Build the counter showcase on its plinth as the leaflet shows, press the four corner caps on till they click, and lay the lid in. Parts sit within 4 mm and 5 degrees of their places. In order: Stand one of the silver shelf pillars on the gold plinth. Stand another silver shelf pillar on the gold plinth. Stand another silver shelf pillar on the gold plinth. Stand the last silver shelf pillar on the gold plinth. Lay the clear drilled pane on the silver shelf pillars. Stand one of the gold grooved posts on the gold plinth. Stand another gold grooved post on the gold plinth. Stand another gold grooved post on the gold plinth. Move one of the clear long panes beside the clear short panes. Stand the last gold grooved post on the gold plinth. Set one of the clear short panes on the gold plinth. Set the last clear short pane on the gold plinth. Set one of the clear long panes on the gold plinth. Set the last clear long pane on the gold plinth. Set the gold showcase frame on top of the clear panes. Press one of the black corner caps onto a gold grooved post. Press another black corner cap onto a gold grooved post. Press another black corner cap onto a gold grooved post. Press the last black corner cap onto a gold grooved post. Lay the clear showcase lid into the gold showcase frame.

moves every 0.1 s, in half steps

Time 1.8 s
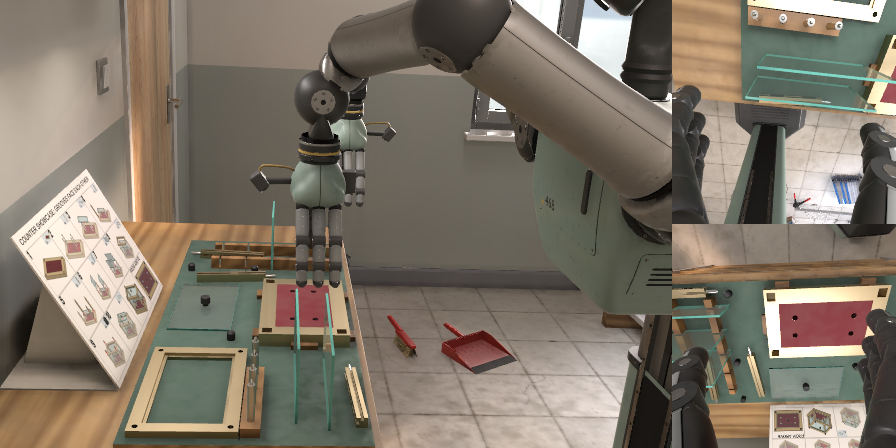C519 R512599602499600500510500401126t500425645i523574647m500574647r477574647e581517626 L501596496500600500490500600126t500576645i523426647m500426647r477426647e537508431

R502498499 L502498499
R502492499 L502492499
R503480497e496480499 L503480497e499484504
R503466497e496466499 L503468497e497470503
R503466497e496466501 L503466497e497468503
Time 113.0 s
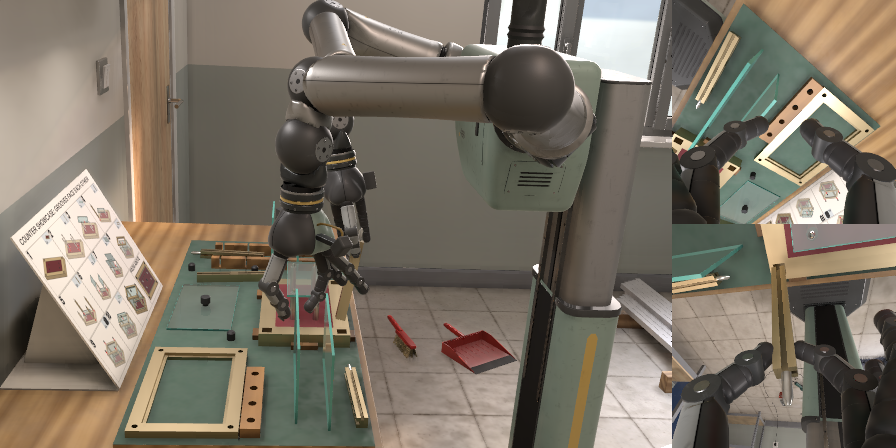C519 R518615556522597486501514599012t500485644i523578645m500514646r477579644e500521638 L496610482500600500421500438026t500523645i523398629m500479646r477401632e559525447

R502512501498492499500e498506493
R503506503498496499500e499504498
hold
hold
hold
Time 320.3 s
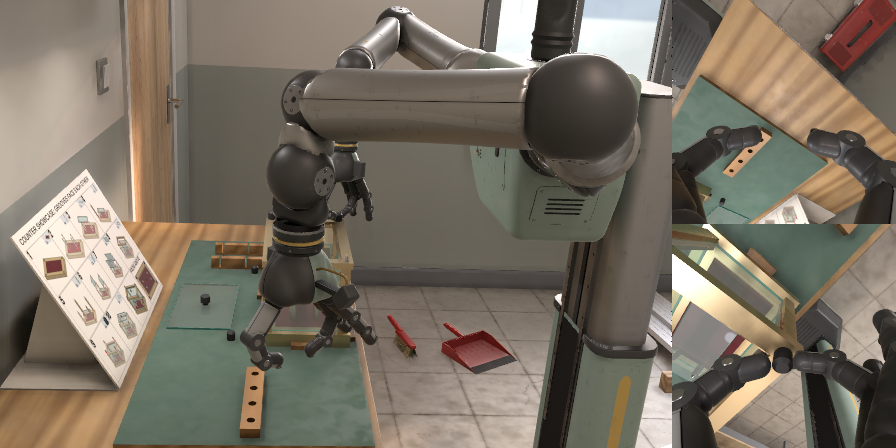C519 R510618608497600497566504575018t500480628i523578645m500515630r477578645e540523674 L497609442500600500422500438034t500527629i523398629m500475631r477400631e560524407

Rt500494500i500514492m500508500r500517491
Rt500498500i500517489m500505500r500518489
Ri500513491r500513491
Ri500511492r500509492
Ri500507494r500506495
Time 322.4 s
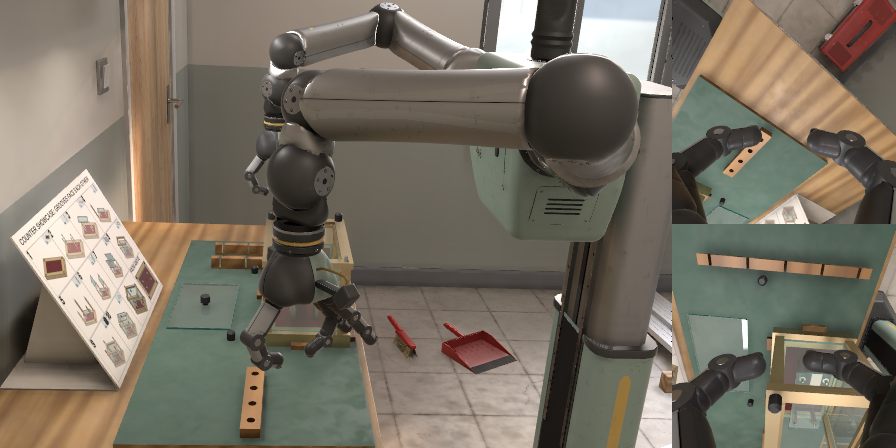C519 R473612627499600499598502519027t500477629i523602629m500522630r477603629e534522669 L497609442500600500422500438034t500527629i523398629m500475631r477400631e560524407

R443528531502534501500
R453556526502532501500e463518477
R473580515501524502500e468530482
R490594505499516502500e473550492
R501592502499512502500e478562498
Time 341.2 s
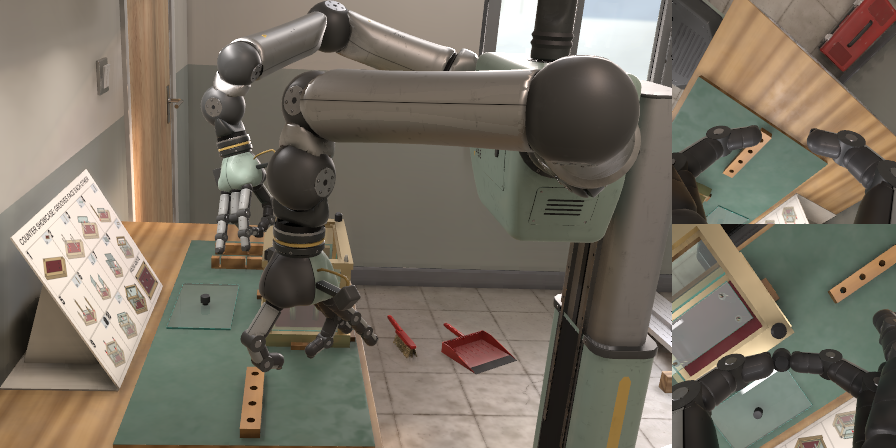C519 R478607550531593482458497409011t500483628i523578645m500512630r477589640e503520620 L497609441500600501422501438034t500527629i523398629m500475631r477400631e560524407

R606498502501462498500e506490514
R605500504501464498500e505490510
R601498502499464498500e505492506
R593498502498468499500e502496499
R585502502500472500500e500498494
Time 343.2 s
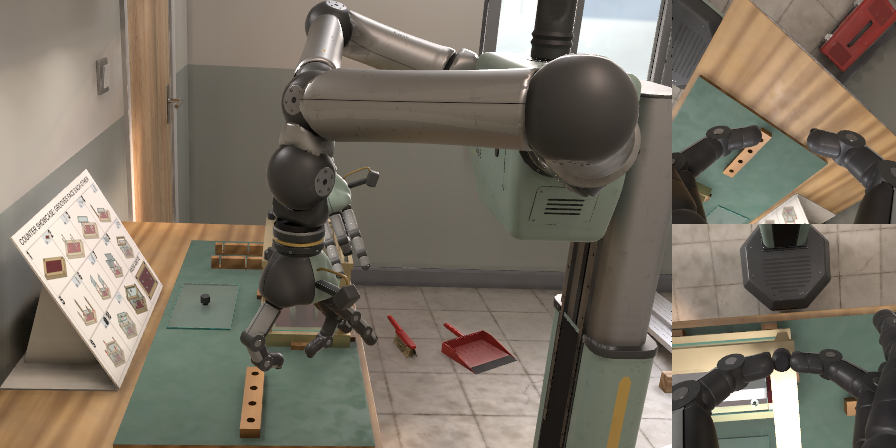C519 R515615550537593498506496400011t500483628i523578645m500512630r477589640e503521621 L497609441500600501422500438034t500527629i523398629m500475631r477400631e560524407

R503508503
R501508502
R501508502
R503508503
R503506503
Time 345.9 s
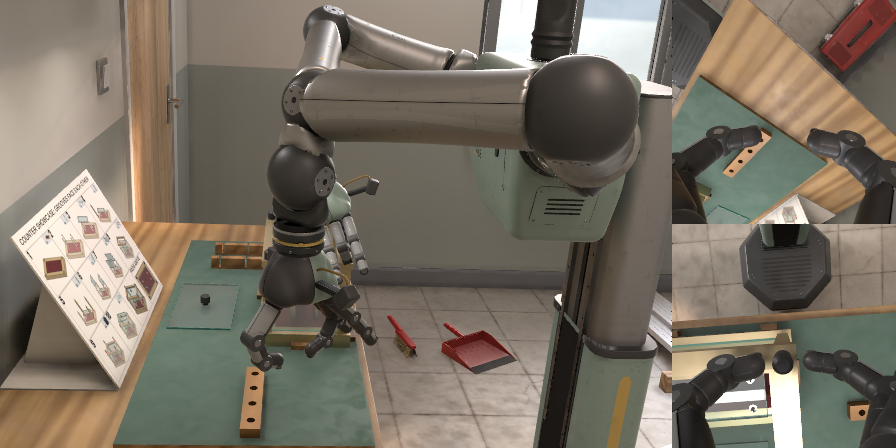C519 R515618550537593498506496400028t500476629i523602629m500522630r477601631e502523621 L497609441500600501422501438034t500527629i523398629m500475631r477400631e560524407

Rr500502498
R501496502
R501484502
R502470501
R502462501
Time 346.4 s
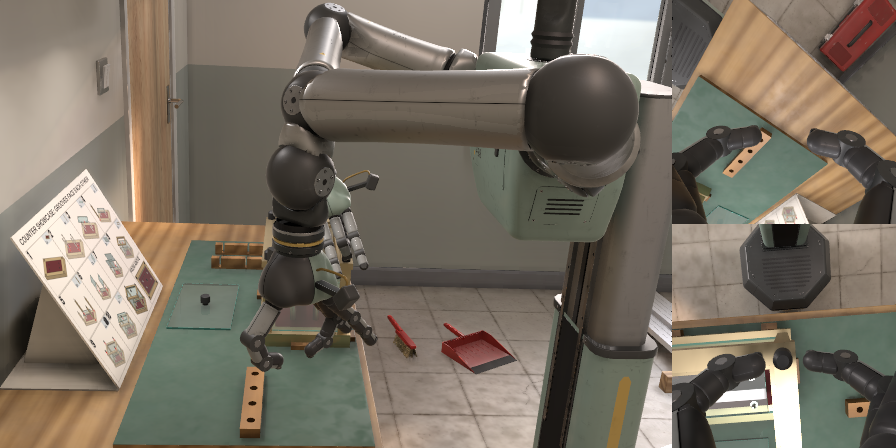C519 R515615550537593498506496400028t500476629i523603629m500522630r477602629e502521621 L497609441500600501422501438034t500527629i523398629m500475631r477400631e560524407

R501464502
R503470503
R504478501
R504488501
R501496502
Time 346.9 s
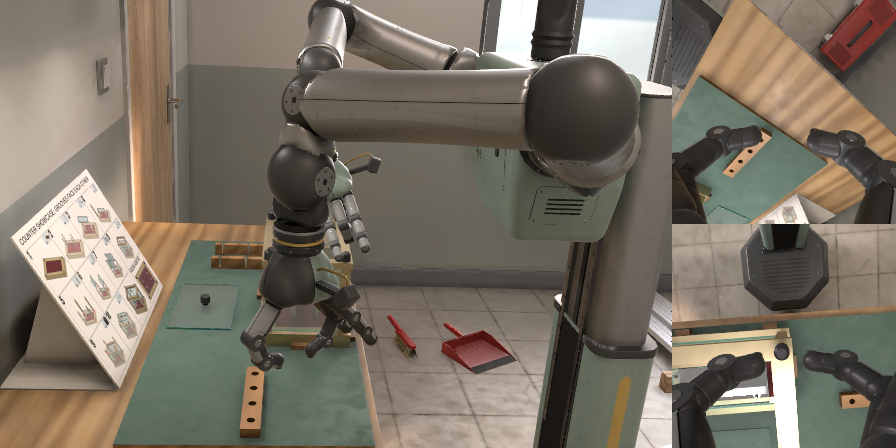C519 R515608550537593498506496400028t500476629i523603629m500522630r477602629e504518622 L497609441500600501422501438034t500527629i523398629m500475631r477400631e560524407

hold
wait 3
Rt500498502m500502502
Rt500488511m500513511
Rt500470517m500532517
Rt500459515m500540514
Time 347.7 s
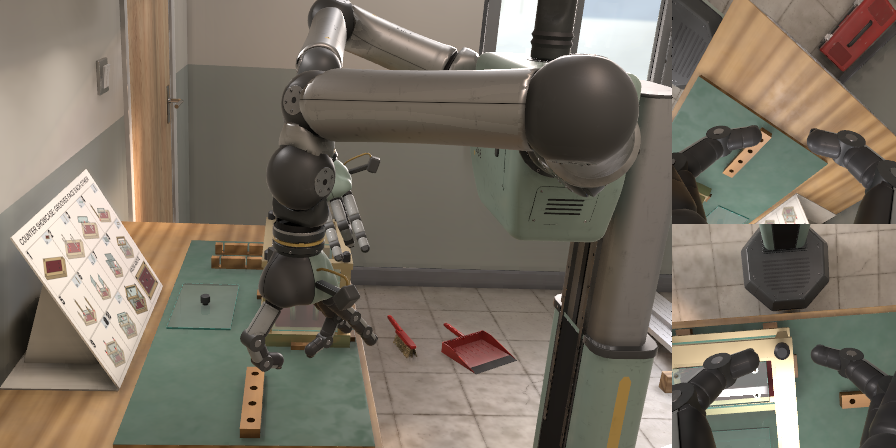C519 R515608550537593498506496400051t500466639i523603629m500535641r477602629e504518622 L497609441500600501422501438034t500527629i523398629m500475631r477400631e560524407

Rt500460506m500535506
Rt500474500m500523500
Rt500485498m500512499
Rm500506499
hold
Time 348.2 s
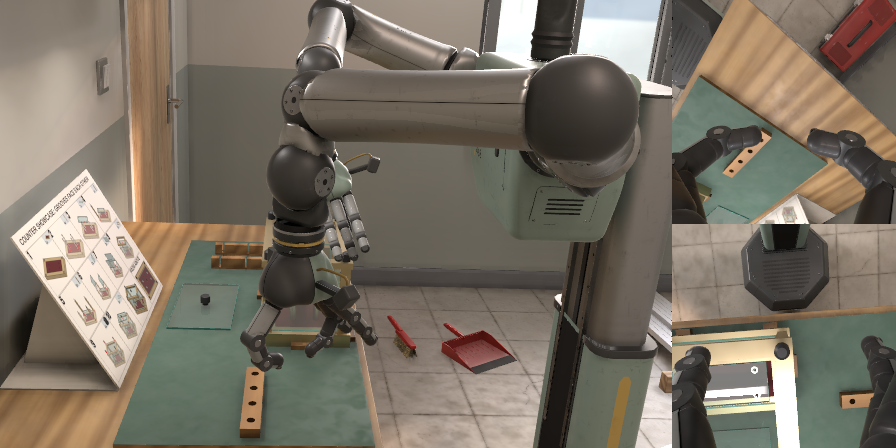C519 R515608550537593498506496400126t500426645i523603629m500574647r477602629e504518622 L497609441500600501422501438034t500527629i523398629m500475631r477400631e560524407

R496488505499498502500t500508500m500496500e505484497
R484470512500496506500t500511500m500492500
R460468522501494511500t500511499m500490500
R433482537499494510500t500509499m500490500e520458502
R414494546499494510500t500507499m500490499e521460500
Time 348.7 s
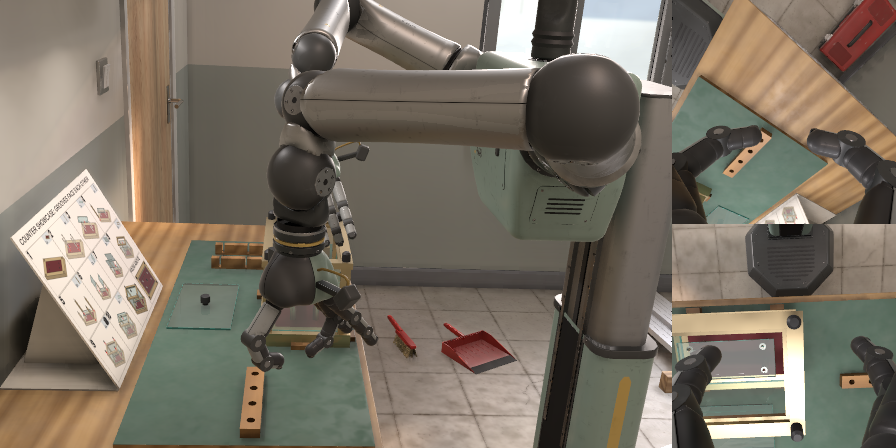C519 R506603554531595500510496401108t500437645i523603629m500563647r477603629e507510623 L497609441500600501422501438034t500527629i523398629m500475631r477400631e560524407

R406498550499492512500t500506500m500489500e513476500
R406498550498492514500t500505500m500490500
R409498548500492515500t500506500m500489500
R409498548500492513500t500507500m500489500
R408498550500492513500t500508500m500489500
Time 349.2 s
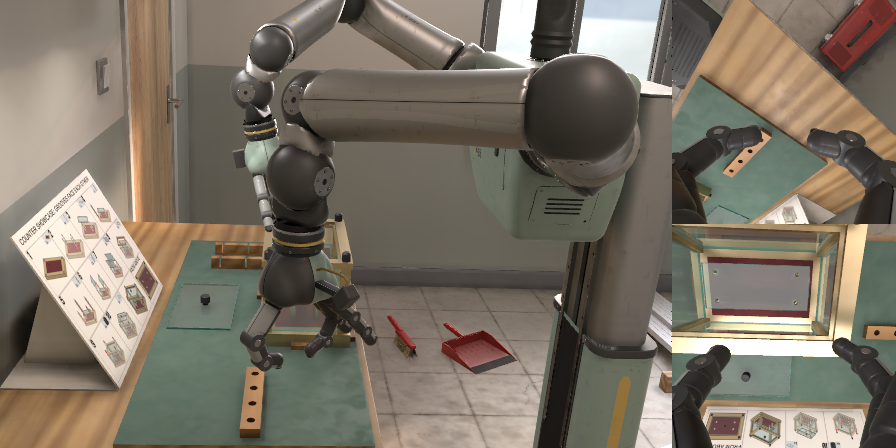C519 R479603567521598500518497402084t500445645i523603629m500547647r477603629e509506623 L497609441500600500422500438034t500527629i523398629m500475631r477400631e560524407

R409498548500492515500t500508500m500489500
R409498548500492515500t500508500m500489500
R409502548500492513500t500508500m500488500
R411510549500492513500t500509500m500488500
R423532542498492514500t500509500m500489500
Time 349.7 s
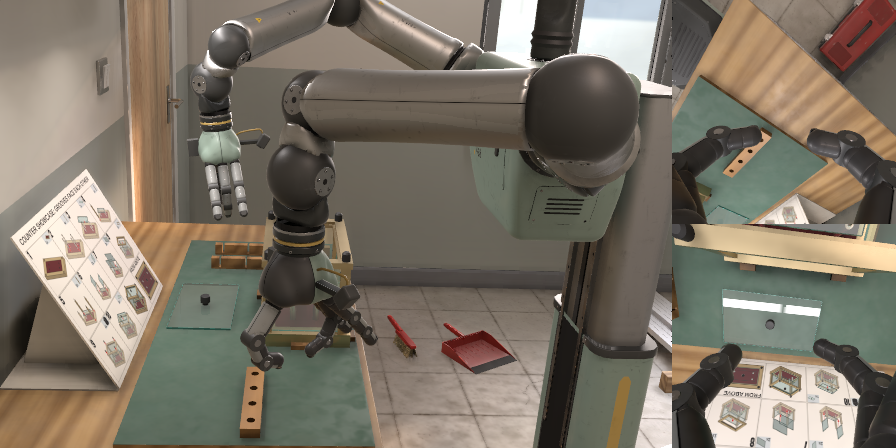C519 R453604580509600501525499403057t500456645i523603629m500531647r477603629e507509619 L497609441500600500422500438034t500527629i523398629m500475631r477400631e560524407

R445564530499492512500t500509500m500495500e476558505
R469590520499494510500t500510500m500496500e472574511
R491602510t500511500e475582516
R501600502500498506500t500512500e480576513
R504596499500498506500t500503499m500495499r500499501
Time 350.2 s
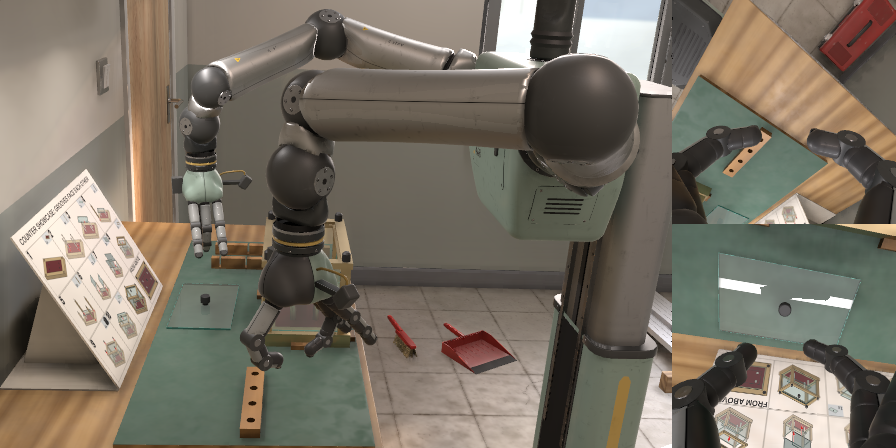C519 R444627585502600501530500405037t500469646i523603629m500524647r477603629e501527622 L497609442500600500422500438034t500527629i523398629m500475631r477400631e560524407

R504580499498498506500t500505498i500498502m500490497r500496504
R504566501499498504500t500503500i500500499m500500499r500500499
R503550503t500504500i500500499m500499500r500500499e493542496
R504534501499498502500m500505501r500502498e496538501
R503520503i500504496m500503501
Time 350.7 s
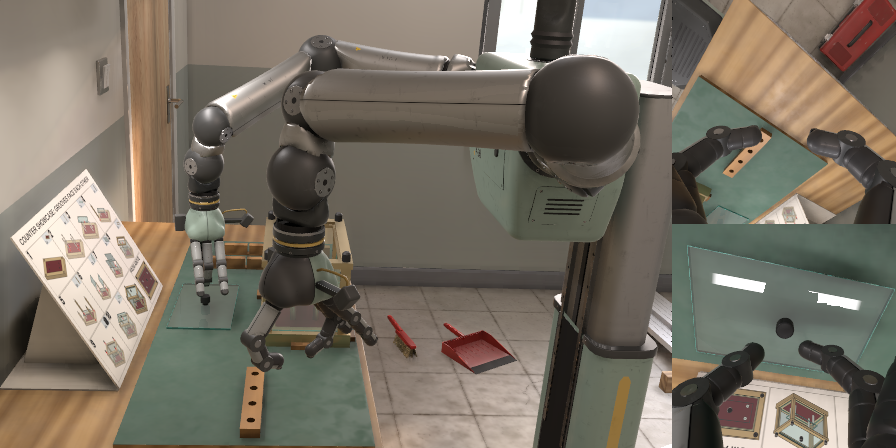C519 R444645584500600501532501405028t500474645i523599632m500520646r477601630e499539623 L497610441500600501422501438034t500527629i523398629m500475631r477400631e561524407

Ri500504496
R504500501i500504496
hold
hold
R502512501
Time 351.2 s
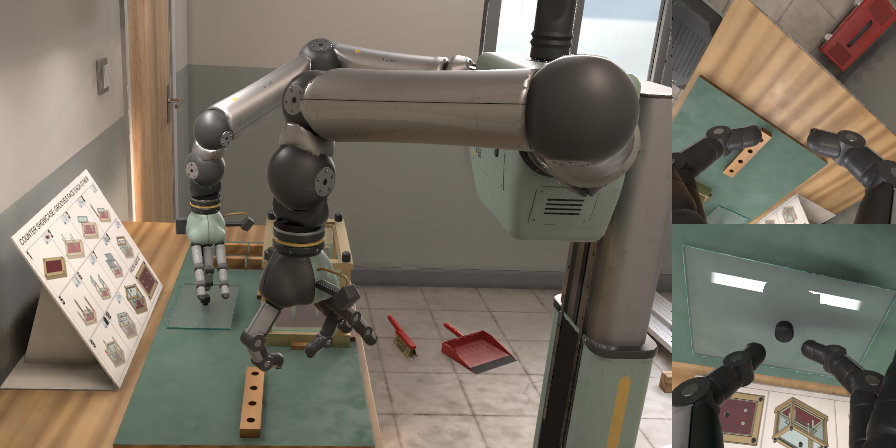C519 R444646584499600501532501405030t500475645i523598633m500522646r477602629e499539624 L497609441500600501422500438034t500527629i523398629m500475631r477400631e560524407

R502528501i500504496
R502534501
R501532502
R503526503
R503518503i500504496
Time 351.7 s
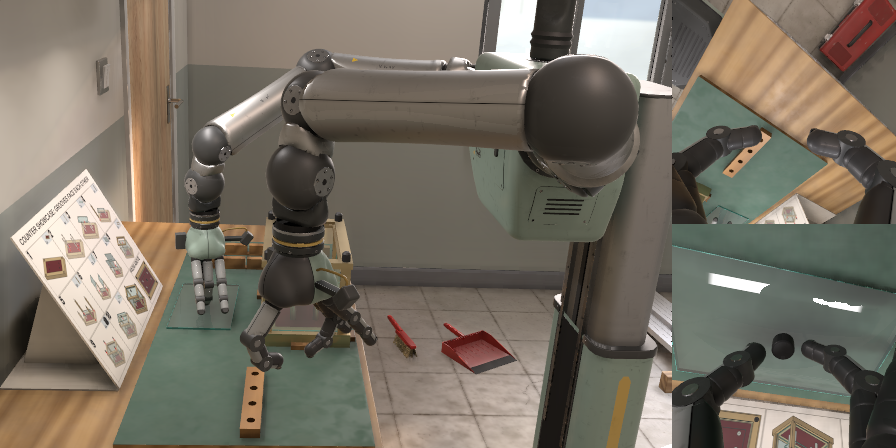C519 R444654584499600501532501405030t500475645i523598633m500522646r477602629e499545622 L497610441500600501422501438034t500527629i523398629m500475631r477400631e560524407

R501508502
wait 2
Rt500502500m500499500
Rt500505500m500496500
hold
Rt500505500m500496500
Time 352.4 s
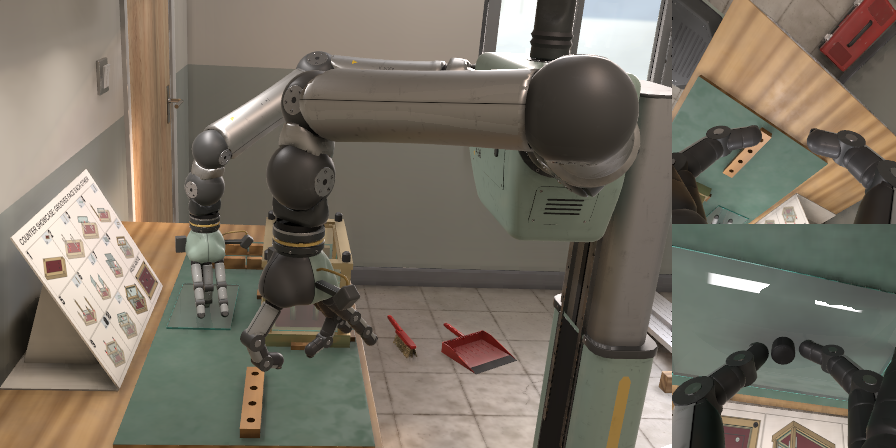C519 R444655584499600501532501405024t500478645i523598633m500520646r477602629e498546622 L497609441500600501422501438034t500527629i523398629m500475631r477400631e560524407

Rt500505500m500496500
Rt500505500m500496500
Rt500502500m500496500
Rm500499500
R504500501t500506497i500503497m500490496r500498502
Rt500513495i500501500m500481492r500494505
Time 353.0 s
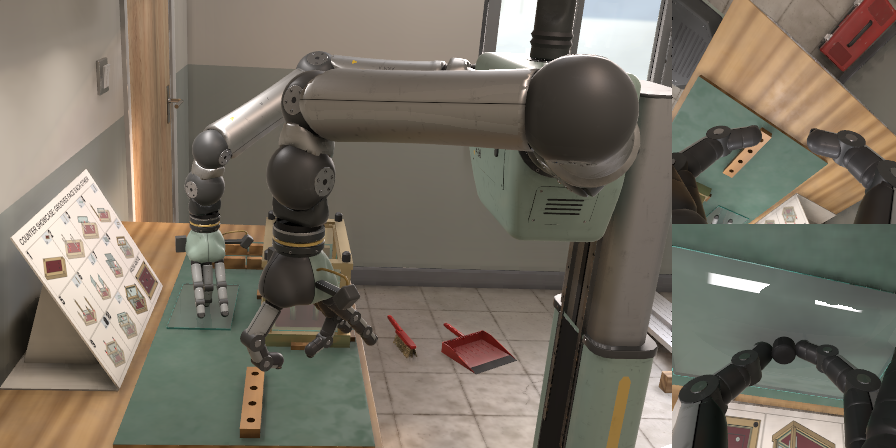C519 R444655584499600501532501405016t500482645i523598633m500516647r477602629e498546622 L497609441500600501422501438034t500527629i523398629m500475631r477400631e560524407

Rt500517493i500497502m500475488
Ri500495504r500494505
Rt500517493i500494505r500494505
Ri500493505r500493505
Rt500516493i500495503r500493505
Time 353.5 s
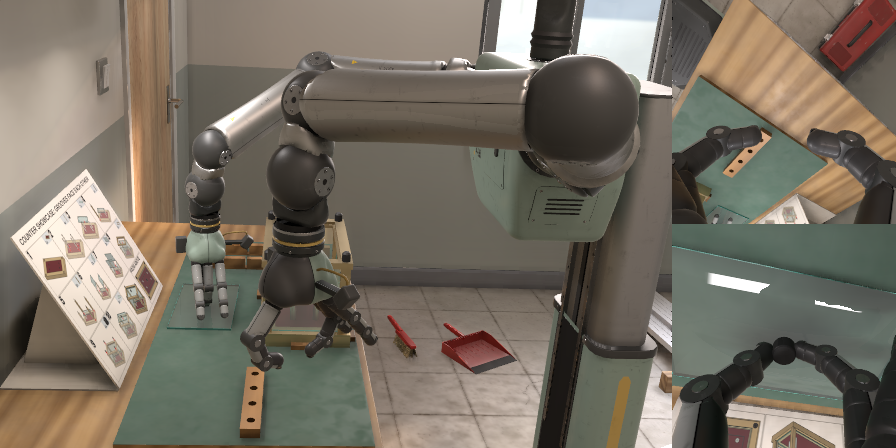C519 R444655584499600501532501405014t500484644i523592638m500515646r477593637e498546622 L497609441500600500422501438034t500527629i523398629m500475631r477400631e560524407

R501494502i500497502r500493504
R503470503i500496502r500493504
R504442501i500495503r500494504
R502416501i500496502r500494503
R502400501i500496502
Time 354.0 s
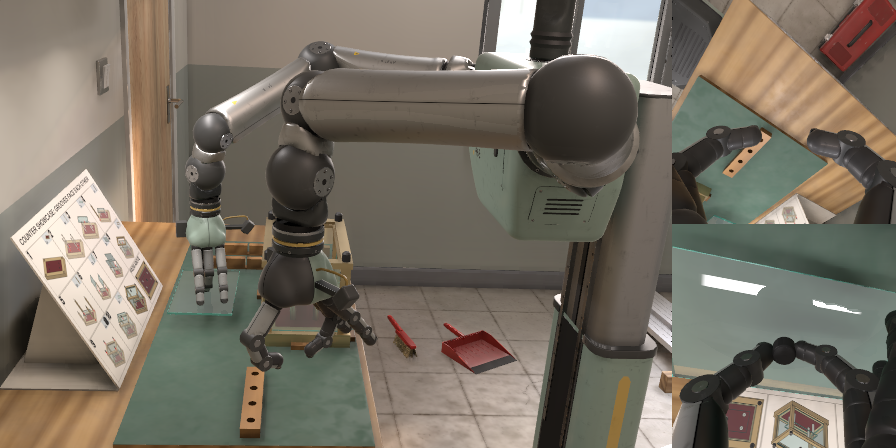C519 R444644584499600501532501405014t500484644i523585642m500515646r477584643e499539624 L497609441500600500422501438034t500527629i523398629m500475631r477400631e561524407

R503394503r500498501e510438503
R504394501501500498500i500497502r500497501e510438495
R502390501e511442491
R504392499e513446491
R515396500501500498500e517438490
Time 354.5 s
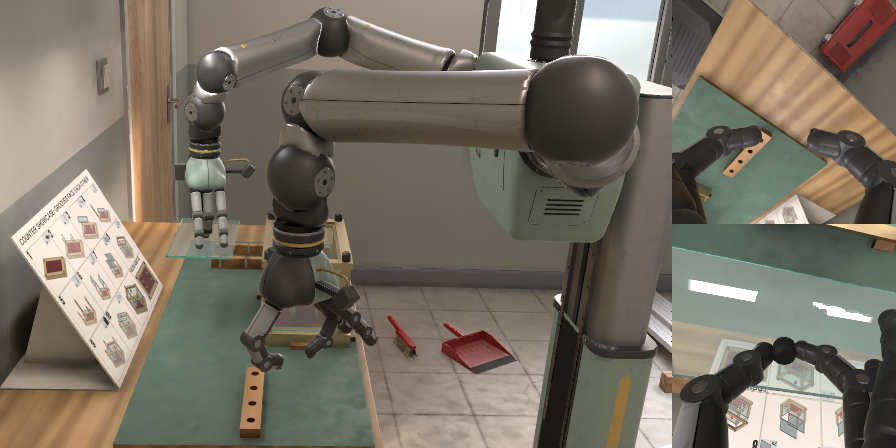C519 R445615584499600501532501405014t500484644i523581644m500515646r477578645e503522626 L497610441500600501422501438034t500527629i523398629m500475631r477400631e560524407

R532402499i500501499r500499500e523432494
R562432495503500497500e529438508
R590462493e531450522
R603484490504500495500i500499500e528470531
R605496489e520488531
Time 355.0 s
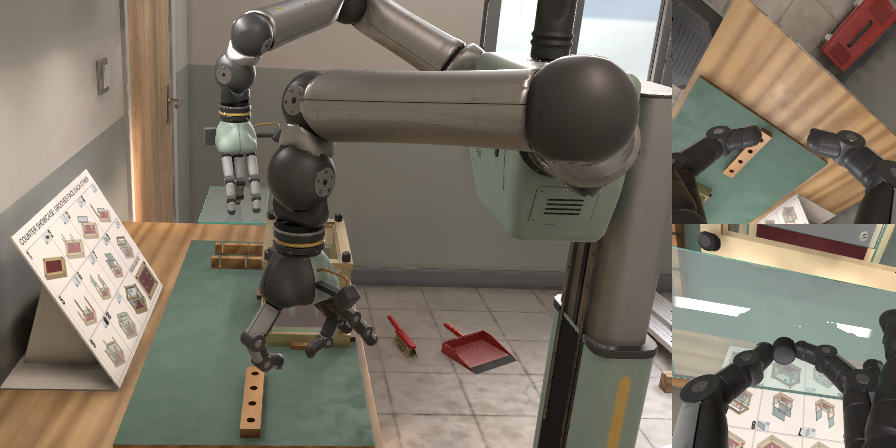C519 R463599582501600503532503405014t500484644i523582644m500515646r477577645e512507632 L497610441500600501422501438034t500527629i523398629m500475631r477400631e560524407

R605500489502498494500i500497501e522482525
R603500488502498494500i500497501e524474517
R595498490e519482514
R584500491501500496500e509494511
R564510494501500496500e501504504
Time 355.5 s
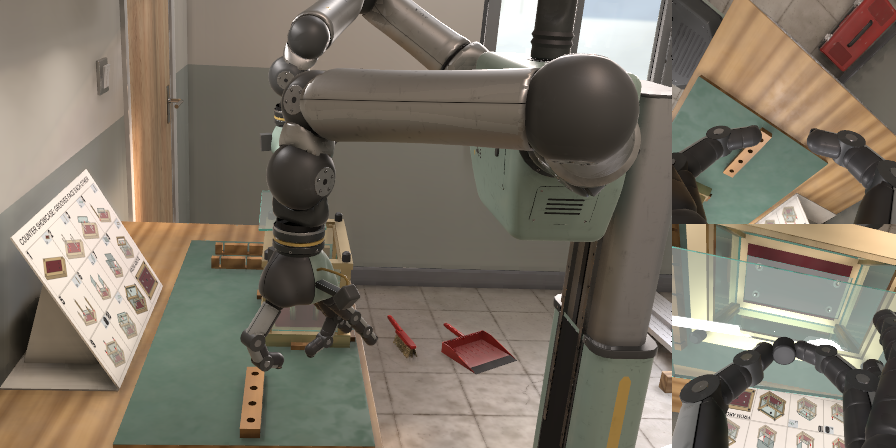C519 R489600579504600505533504406014t500484644i523578645m500515646r477577645e518502638 L497609441500600501422501438034t500527629i523398629m500475631r477400631e560524407

R543520496501500496500
R523522498
R508518500501500498500
R504510501
R504502501
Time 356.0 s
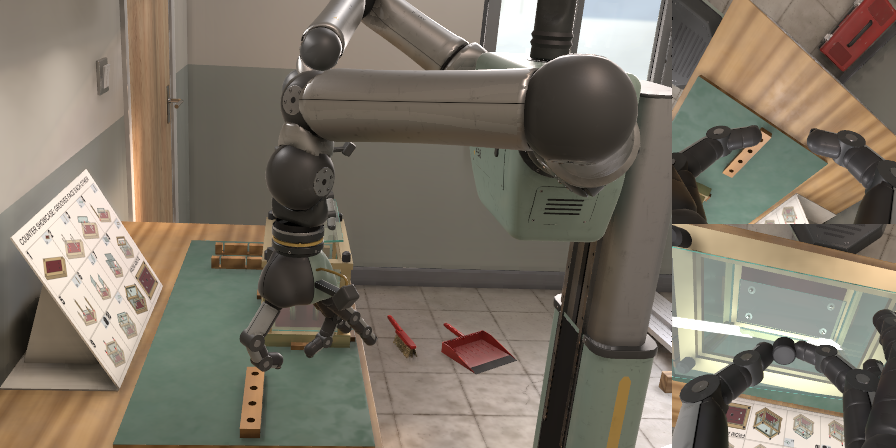C519 R495605578506600506533504406014t500484644i523578645m500515646r477577645e517504638 L497610441500600500422501438034t500527629i523398629m500475631r477400631e560524407

hold
hold
hold
R501502502
R501506502
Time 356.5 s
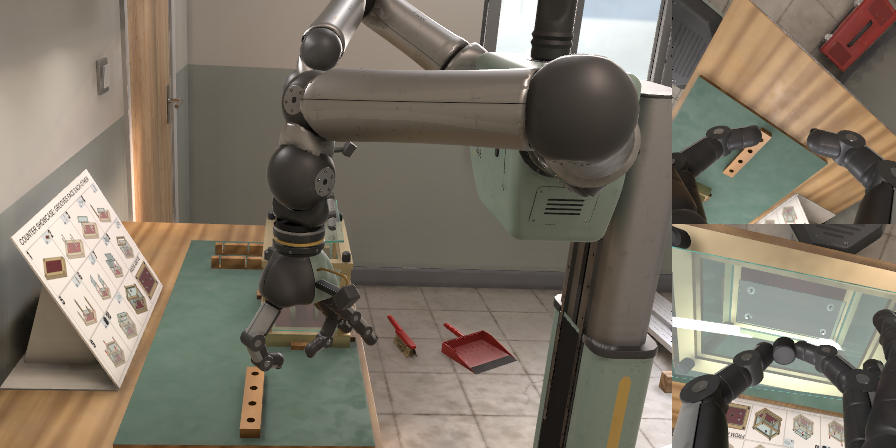C519 R495605578506600506533504406014t500484644i523578645m500515646r477577645e516505638 L497609441500600501422500438034t500527629i523398629m500475631r477400631e560524407

R501508502
R501508502498500499500
R503508503
R503506503
R501506502
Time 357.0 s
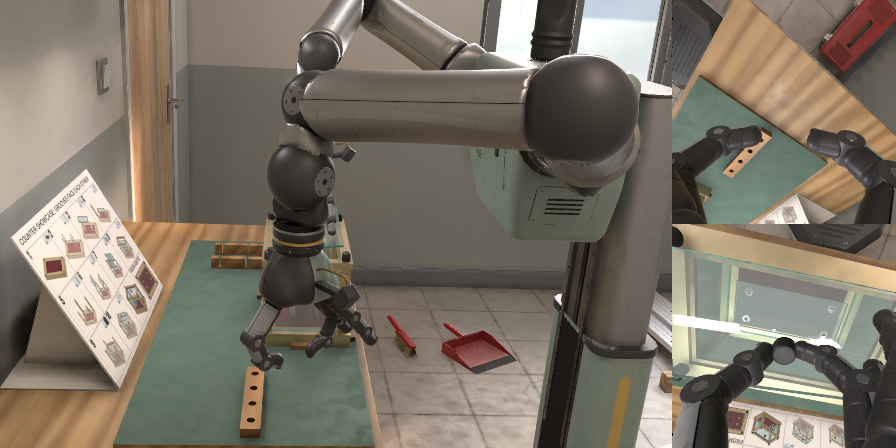C519 R495608578507600506533503406014t500484644i523578645m500515646r477577645e516506638 L497609441500600500422501438034t500527629i523398629m500475631r477400631e560524407

R501508502500502500500
R501508502
R501508502498500499500
R503508503
R503510503
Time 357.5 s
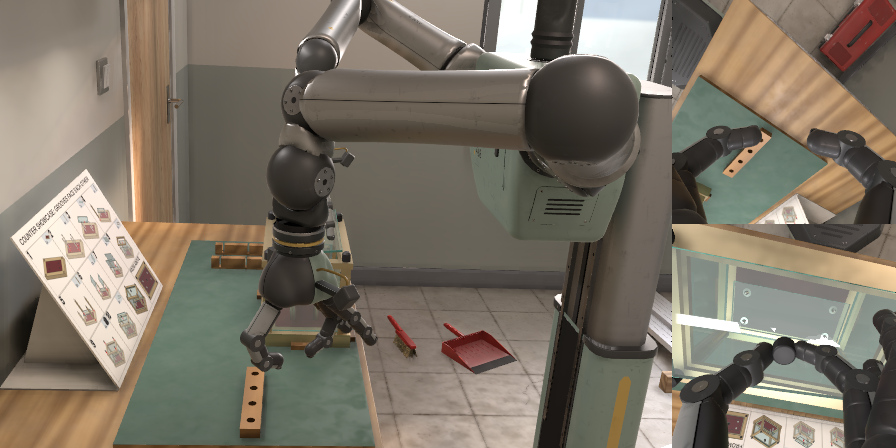C519 R495610578507600505533502406014t500484644i523578645m500515646r477577645e515508639 L497609441500600501422501438034t500527629i523398629m500475631r477400631e560524407

R501506498
R497502495
R495498494
R499500498497500503500
R504504501496500505500
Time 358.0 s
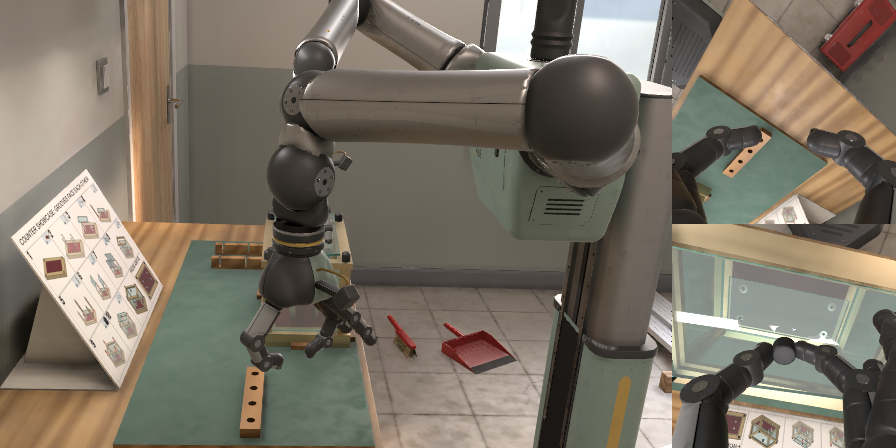C519 R494611577506600504533502406014t500484644i523578645m500515646r477577645e514509638 L497610441500600501422501438034t500527629i523398629m500475631r477400631e560524407

R505506504496500505500
R505506504496500507500
R505506504496500507500
R503504503496500505500
R503504503497500503500
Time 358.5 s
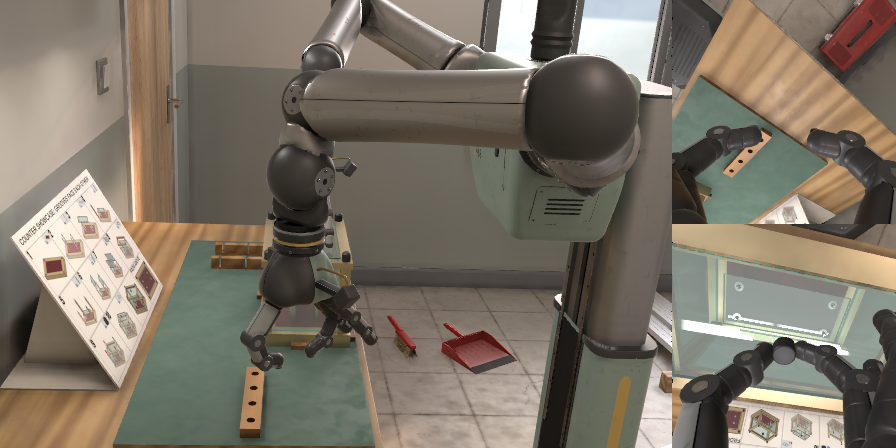C519 R494613578501600501533500405014t500484644i523578645m500515646r477577645e515511642 L497609442500600501422500438034t500527629i523398629m500475631r477400631e560524407

R505504504497500503500
R505504506
R505502506
hold
hold
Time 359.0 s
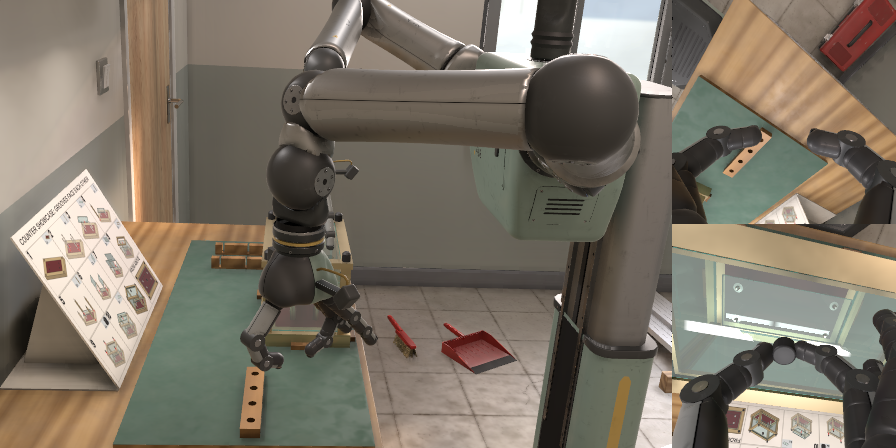C519 R495615578499600499533500405014t500484644i523578645m500515646r477577645e515512643 L497609441500600500422501438034t500527629i523398629m500475631r477400631e560524407

Rm500477490
R501500502t500507497m500489496
Rt500499500m500499500
Rm500501500
Rt500499500
hold
Rt500498500i500502499m500501500r500502499
R504500501t500494500i500505498m500505500r500505498
Rt500493500i500514492m500506500r500512494
Rt500495500i500517490r500514492
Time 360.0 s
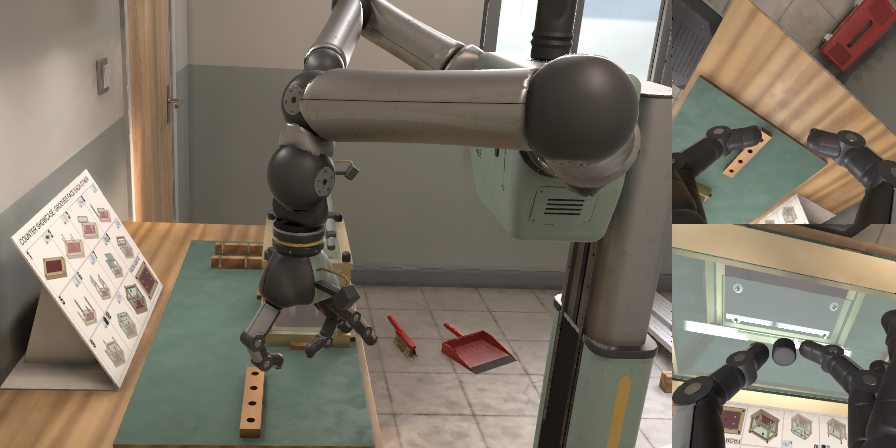C519 R495615578499600499532500405027t500477645i523586641m500522647r477585642e515512643 L497609441500600500422501438034t500527629i523398629m500475631r477400631e560524407

Ri500516490r500513492
Ri500512491m500501500r500512492
Ri500507494r500509493
Ri500503497r500508494
Ri500504496
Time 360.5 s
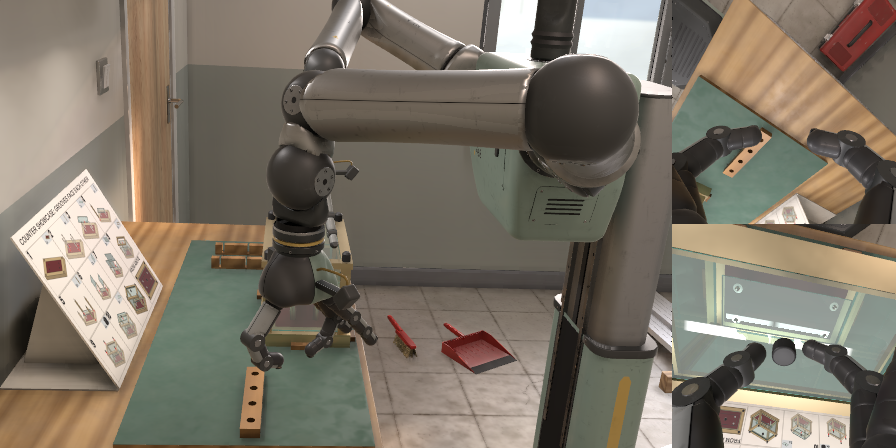C519 R495615578499600499533500405030t500476645i523598633m500523647r477601630e515512643 L497609441500600500422500438034t500527629i523398629m500475631r477400631e560524407

Ri500504496
hold
hold
R501482502i500506494e507486498
R501454502500498500500e516472501
R496444522499492502500e528474519
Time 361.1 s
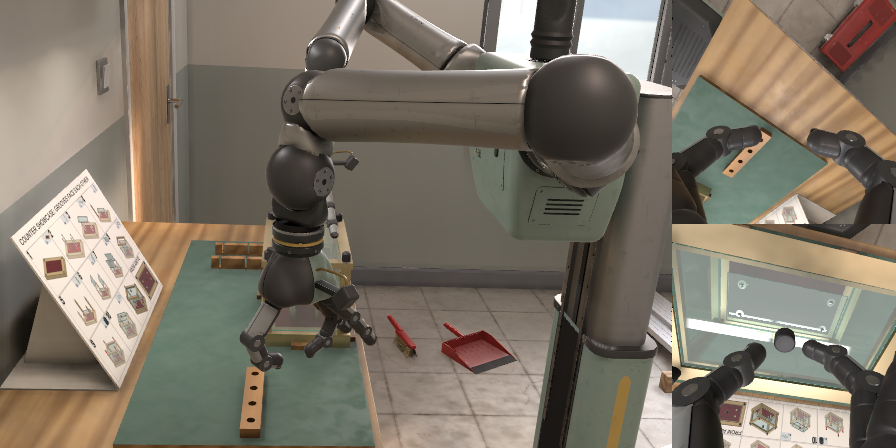C519 R495609579499600499534500406030t500476645i523599632m500523647r477603629e517508644 L497609441500600501422501438034t500527629i523398629m500475631r477400631e560524407

R486454554499482502500i500504496e538484540
R478472583500476500500
R471488600500474500500
R469498606500474500500
R469500606502476501500e540516549
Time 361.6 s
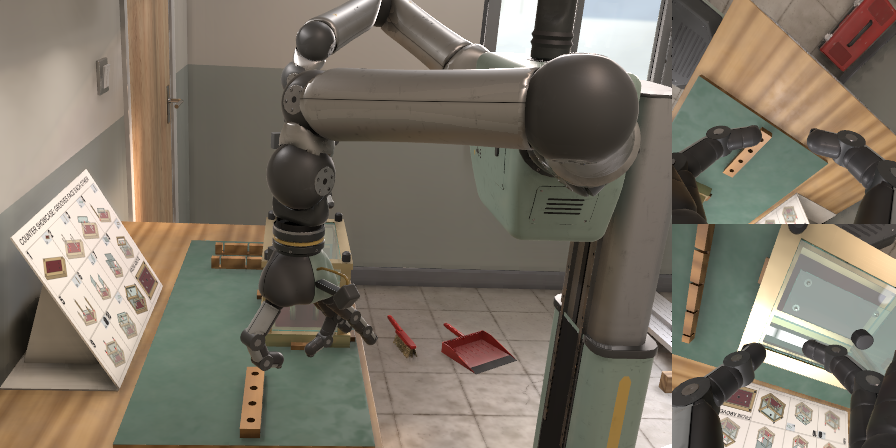C519 R487604603499600499554500416030t500476645i523598633m500523647r477603629e529509659 L497609442500600500422500438034t500527629i523398629m500475631r477400631e560524407

R471498608502476501500i500504496e538512540
R472498602502474501500
R472498604502474501500
R470498604502474501500
R470498604502474501500i500504496
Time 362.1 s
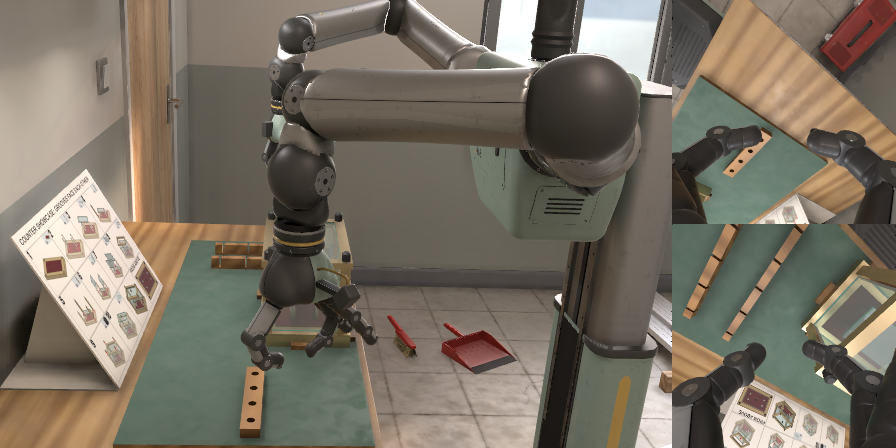C519 R478604632499600499573500431030t500475645i523598633m500523647r477603629e539514670 L497609442500600500422500438034t500527629i523398629m500475631r477400631e560524407

R471500600502476501500e514504510
R474502590502478501500
R478504577503480503500i500506494
R487514552503484503500
R495528526502488501500
